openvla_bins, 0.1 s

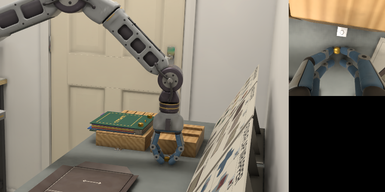R 69 192 1364, -4 98 21, 99 6 -9, 15, tips 19 -15 147, 18 16 147, -18 14 147, -18 -14 147. Camera 1304, 4 -98 -21

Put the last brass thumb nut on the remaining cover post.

128 128 128 128 128 128 1 128 132 127 128 123 126 128 123 126 128 133 126
